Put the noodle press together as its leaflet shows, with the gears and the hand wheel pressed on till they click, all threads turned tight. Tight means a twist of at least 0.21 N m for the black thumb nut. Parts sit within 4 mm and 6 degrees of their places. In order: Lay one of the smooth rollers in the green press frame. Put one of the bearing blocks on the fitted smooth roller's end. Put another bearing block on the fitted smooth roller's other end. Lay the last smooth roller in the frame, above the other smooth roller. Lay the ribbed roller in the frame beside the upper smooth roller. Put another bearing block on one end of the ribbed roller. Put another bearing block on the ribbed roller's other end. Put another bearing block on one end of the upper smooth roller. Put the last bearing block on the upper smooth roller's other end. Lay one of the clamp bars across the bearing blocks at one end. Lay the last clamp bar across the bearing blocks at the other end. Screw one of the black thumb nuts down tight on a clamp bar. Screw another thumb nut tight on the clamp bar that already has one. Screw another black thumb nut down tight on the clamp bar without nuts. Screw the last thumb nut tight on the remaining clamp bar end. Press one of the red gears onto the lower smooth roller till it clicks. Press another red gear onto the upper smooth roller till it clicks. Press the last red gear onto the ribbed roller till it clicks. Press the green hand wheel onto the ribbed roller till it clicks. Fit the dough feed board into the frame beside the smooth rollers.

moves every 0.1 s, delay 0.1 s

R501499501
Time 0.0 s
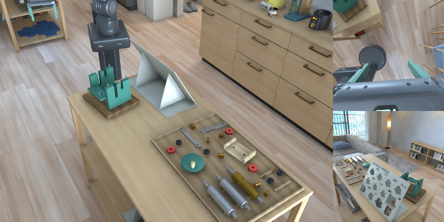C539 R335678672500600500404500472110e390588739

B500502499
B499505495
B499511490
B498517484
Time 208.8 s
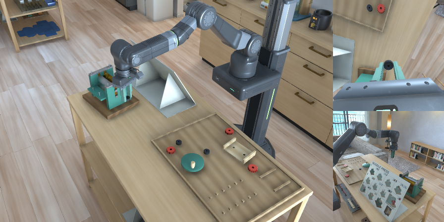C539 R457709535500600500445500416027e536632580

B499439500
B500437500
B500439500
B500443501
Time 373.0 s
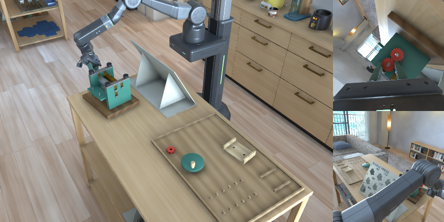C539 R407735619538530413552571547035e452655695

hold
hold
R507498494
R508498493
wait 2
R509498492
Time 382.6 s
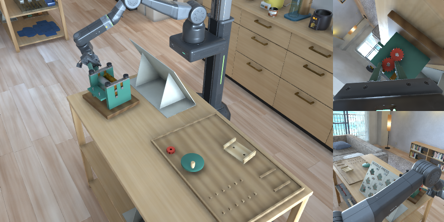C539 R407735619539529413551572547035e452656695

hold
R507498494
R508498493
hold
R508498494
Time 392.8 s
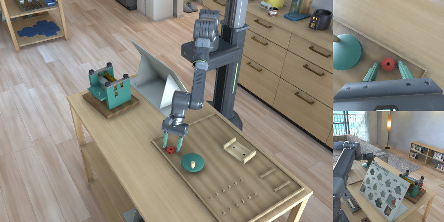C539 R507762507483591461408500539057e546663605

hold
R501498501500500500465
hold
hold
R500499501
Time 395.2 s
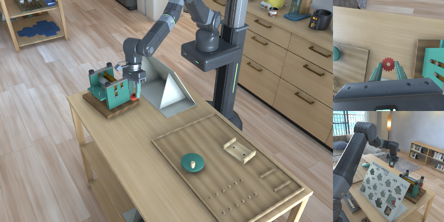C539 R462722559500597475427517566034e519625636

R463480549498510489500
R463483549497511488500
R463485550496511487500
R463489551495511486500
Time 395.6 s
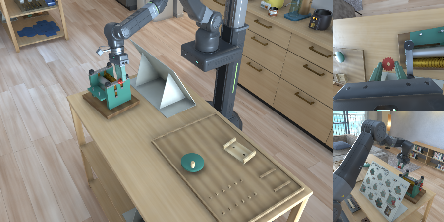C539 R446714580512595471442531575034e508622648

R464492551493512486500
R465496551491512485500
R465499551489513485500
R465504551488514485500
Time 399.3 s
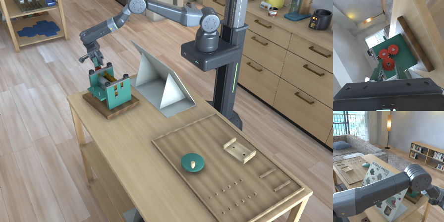C539 R408735633531516406529592525034e461663694

R505499496
R505499496
R505499495
R506499495
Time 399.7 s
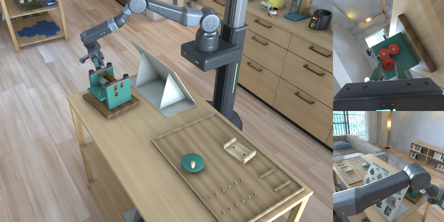C539 R409735631531516406529593525034e461662693

R505499496
R505499496
R505499496
R505499495
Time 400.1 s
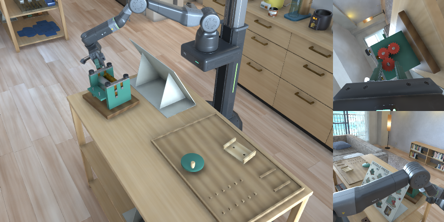C539 R411735630531516406529592525034e462661692

R505499495
R505499496
R505499496
R505499495
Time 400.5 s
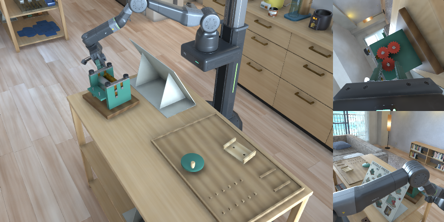C539 R413735628531516406529592525034e462660691

R506499495
R506499496
R505499496
R505499496
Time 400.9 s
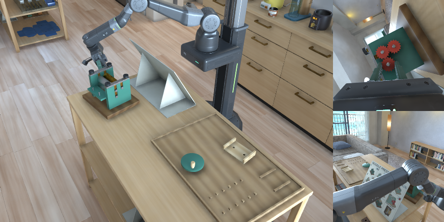C539 R414735626531516406529592525034e463658689

R505499495
R506499495
hold
R505499496500499500500
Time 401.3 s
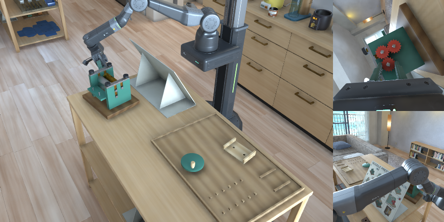C539 R415735625530516406529593525034e463658689

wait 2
R504499497
R502499499
R501499500
R500499501
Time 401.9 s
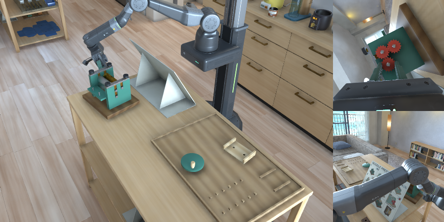C539 R415735625531516406528592525034e463658689

R500499502
R500499501
R500499501
hold
hold
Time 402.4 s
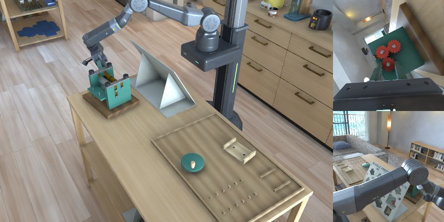C539 R415735625532516406528592525034e463659689

R501499500500500500510
R502499499500500500508
hold
hold
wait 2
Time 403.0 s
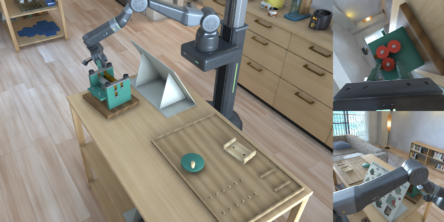C539 R415735625531516406529592525042e463658689

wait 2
R498497511
R494495523501500500500
R490490533502500501500
R489484535505500502500
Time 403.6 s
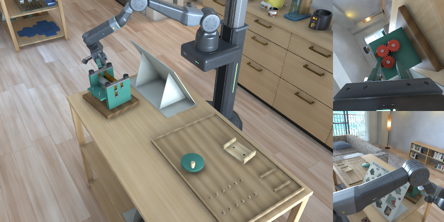C539 R414734628531516406529592525042e462658692

R491473530511500504500
R496464519517499506500
R510461501520495509500
R523463486522490510500
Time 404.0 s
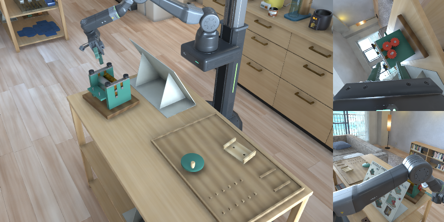C539 R409724643530532410524589540042e466647697

R535468475520485511500
R542475470517481512540
R547481466514479513540
R549483463512478513540
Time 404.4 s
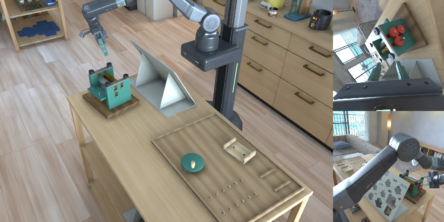C539 R422710634539561431498575566042e481627685

R549486461510477513540
R547490460509478514540
R546494459507479514540
R545496458505479514529
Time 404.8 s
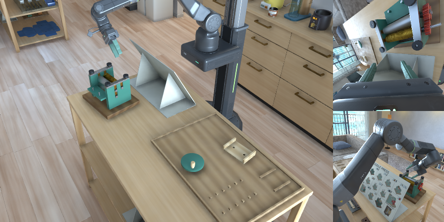C539 R443705617543579456461560570081e497616671

R544499456504479514500
R543502455503480514500
R541504454501481513500
R539507453500481512500
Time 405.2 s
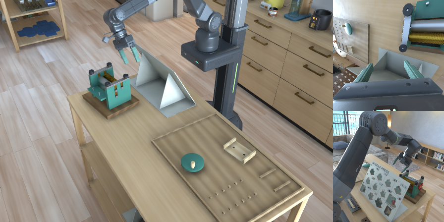C539 R462704598535590474430544556099e512611659

R538510452499482512500
R537513452499483512500
R536515452498484511500
R535517451497484511500
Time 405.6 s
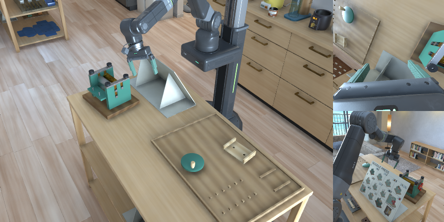C539 R478709577524595482410529534110e523612648

R533519451496484510500
R532520450496485509500
R531522451496486508500
R531523451495486508500
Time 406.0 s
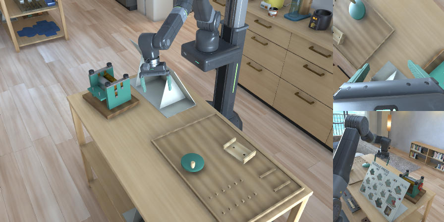C539 R493717555514597483402516510110e532620635

R529525451495487507500
R528525453495488506500
R523522461496490505500
R518517469496492504500
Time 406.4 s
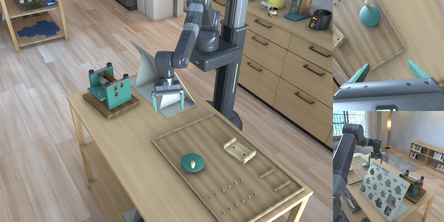C539 R506729533508597479401505489110e540632621

R513514476496494502500
R511511481497495501500
R506505490
R502501498
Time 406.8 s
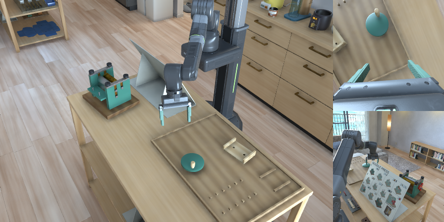C539 R513736521506597475402500478110e543642614

R500498501
hold
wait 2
R500499502
R499499503
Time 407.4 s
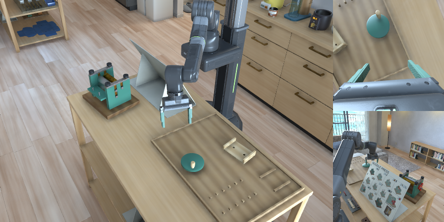C539 R513736520506597475402500478110e543643614

hold
hold
hold
B500504500
B500515499
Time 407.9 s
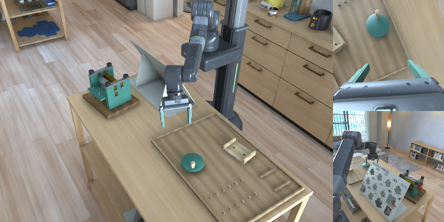C539 R513736520506597475402500478110e543642614

R501499500500500501500 B500530497
B500543496
B500552495
B501555495
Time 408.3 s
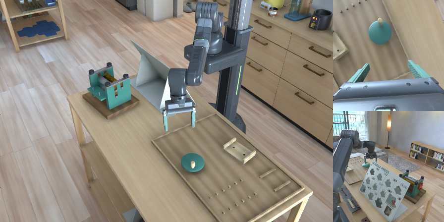C539 R518736511505597475402500479110e549642605

B501552495
B500544496
B500532497
B500517498
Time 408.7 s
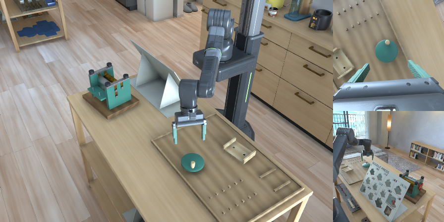C539 R527736493505597475402500480110e559642586

hold
hold
hold
R502500500
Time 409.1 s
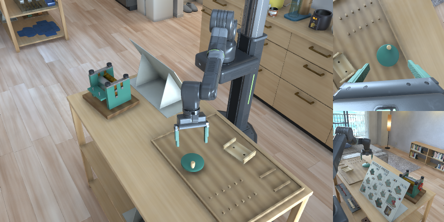C539 R528736490505597474402500481110e561642583

hold
hold
hold
R501505502
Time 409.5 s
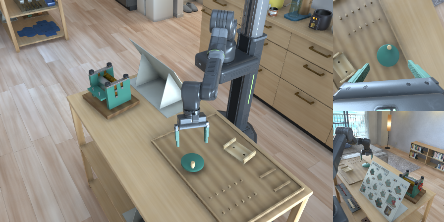C539 R529736490505597475402500480110e561642583

R501512503
R501515502
R501513501
R501510500
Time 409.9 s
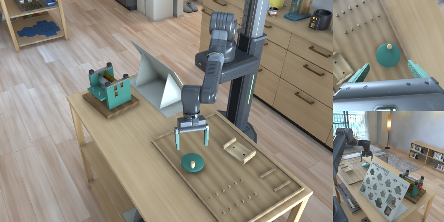C539 R529741490505597475402500480110e561644582

R501506500
R501503501
hold
hold
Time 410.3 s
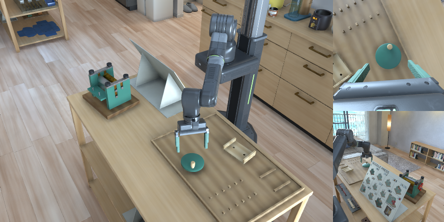C539 R529744490505597475402500480110e561646581

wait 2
R501507497
R501517493500499499500
R502524492
R501524493
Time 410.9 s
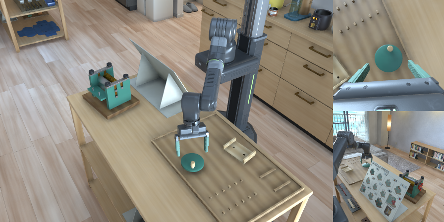C539 R529749488506597475402501480110e561650579

R502520495
R502515497
R501511498
R500508498
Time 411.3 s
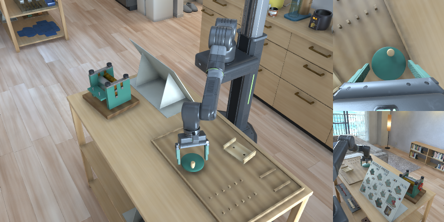C539 R530758485506597475402501480110e561658576

R500504499
hold
hold
R500499502499500500476
hold
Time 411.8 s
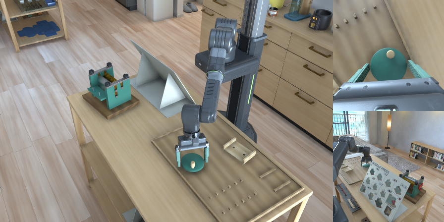C539 R530760485506597475402501480110e561660575

hold
R501498501
hold
hold
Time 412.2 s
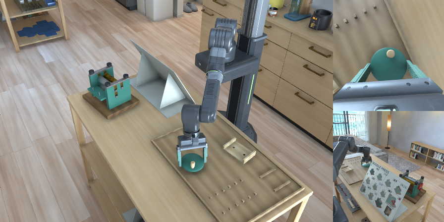C539 R530760485506596474402500480099e561660575

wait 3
R500498501
hold
hold
R497488507502503500500
R493479514505507500500
R486472526510515498500
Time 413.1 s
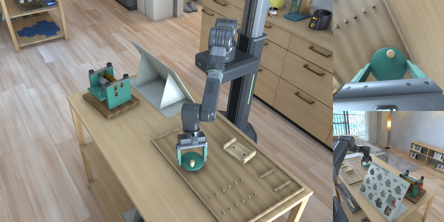C539 R529757486505597476401501483099e561659576

R480470538515522496500
R477469544516525495500
R477469545516526493500
R478469545516527491500
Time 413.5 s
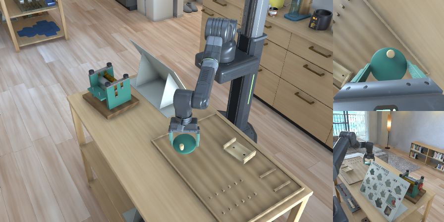C539 R521745502506600495402507516099e557650580

R478469545515527489500
R478468545514527487500
R479468544513527486500
R480468543512527485500
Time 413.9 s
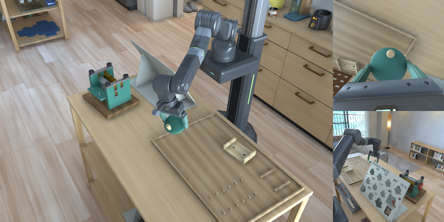C539 R511732521525596511418515556099e547644586

R480468543510527484500
R479467542508526483500
R480467541507526482500
R480467539506526482500
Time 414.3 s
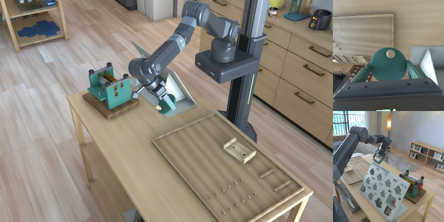C539 R502719538551586508451521585099e534638597

R480468537504525483500
R483473531502521485500
R487479524501517488500
R491485516500512492500
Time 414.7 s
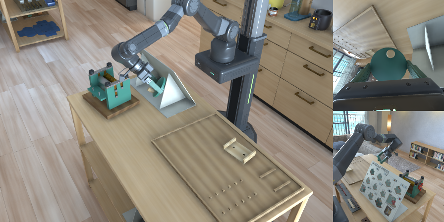C539 R494707552570571492488523597099e524632610

R493489512499508494500
R497493507500504497500
R499497503
R501499501500500500500
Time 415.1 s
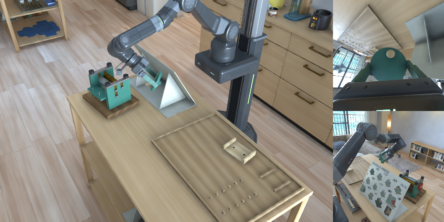C539 R492703556573566484500523597099e520629616

hold
hold
R500498501 B500494500
B500485500
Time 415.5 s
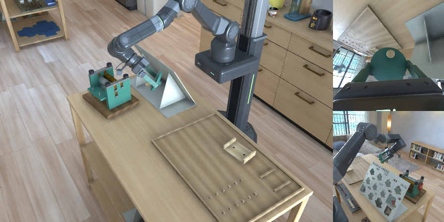C539 R492703556573566484500523597099e520629616

B501474500
B502465500
B502456501
B501448501
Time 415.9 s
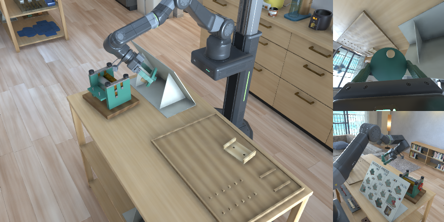C539 R486703565573566484500523597099e514629625

B501442500
B502437500
B503434500
B502433500
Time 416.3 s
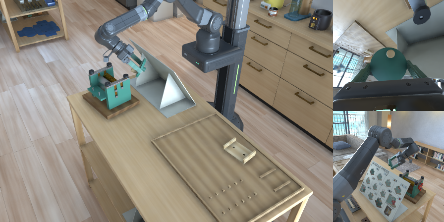C539 R470703588573566484500523597099e501629645

B502434500
B502436501
B502439501
B502445500
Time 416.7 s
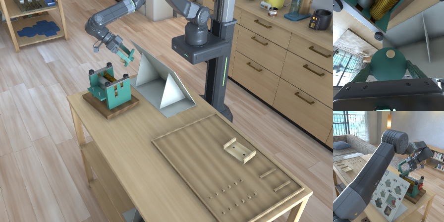C539 R455703612573566484500523597099e485629669

B502452500
B501460500
B501469500
B501480500
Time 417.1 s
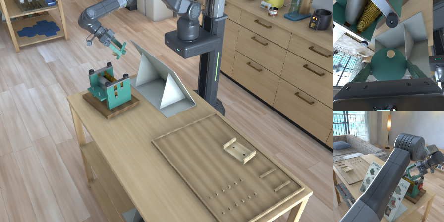C539 R444703627573566484500523597099e473629687

B500491500
hold
hold
hold
